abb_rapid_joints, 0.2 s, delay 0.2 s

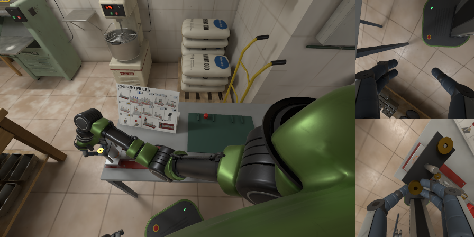R joints -36 34 75 32 -91 119, 543 173 1035, 4 -6 -100, 21 -97 7, 21, tips 0 -19 145, 12 19 146, -12 18 146. L joints -5 -51 133 0 -106 0, 139 217 892, 27 -2 -96, -96 7 -27, 70, tips 0 44 145, 12 -43 147, -12 -43 147. Torso joints 736. Base. Head -28 54. Camera 96 -32 1731, 51 -27 -81, -47 -88 0
T_ROB_R: MoveAbsJ [-35.8,33.8,75.3,32.1,-91.2,118.6], vmax, fine, tool0;
T_ROB_R: g_MoveTo 20.5;
T_ROB_R: Set_thumb [0.0,-19.2,144.5];
T_ROB_R: Set_index [11.5,19.3,146.3];
T_ROB_R: Set_middle [-11.5,17.6,146.3];
T_ROB_L: MoveAbsJ [-4.5,-51.1,132.9,0.1,-105.9,0.2], vmax, fine, tool0;
T_ROB_L: g_MoveTo 69.7;
T_ROB_L: Set_thumb [0.0,43.9,145.3];
T_ROB_L: Set_index [11.5,-42.9,146.5];
T_ROB_L: Set_middle [-11.5,-42.9,146.5];
Set_torso [735.6];
Set_base [0.0,0.0,0.0];
Set_head [-27.9,54.4];

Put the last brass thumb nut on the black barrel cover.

T_ROB_R: MoveAbsJ [-36.1,33.6,74.9,31.6,-90.5,118.2], vmax, fine, tool0;
T_ROB_R: g_MoveTo 5.6;
T_ROB_R: Set_thumb [0.0,-10.3,141.5];
T_ROB_R: Set_index [11.5,10.4,143.4];
T_ROB_R: Set_middle [-11.5,9.9,143.5];
T_ROB_L: g_MoveTo 70.3;
T_ROB_L: Set_thumb [0.0,43.7,145.3];
T_ROB_L: Set_index [11.5,-43.3,146.5];
T_ROB_L: Set_middle [-11.5,-43.3,146.5];
Set_base [0.0,0.1,0.0];
